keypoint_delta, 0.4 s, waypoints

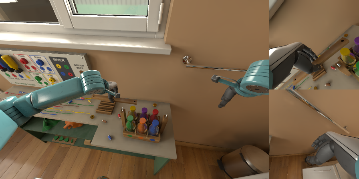R 392 350 289, 0 100 0, 74 0 67, 40, tips 15 20 124, 21 74 126, 4 74 125. L -113 418 372, 0 100 1, -15 1 -99, 19, tips 15 -28 124, 22 -61 126, 4 -62 125. Base. Camera 641, 0 69 72, 100 0 0

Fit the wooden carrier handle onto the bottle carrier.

R500500500497501497504501503t500499500i500500500m500500500 L646470440504501517501500487t501484495i499511497m500505498
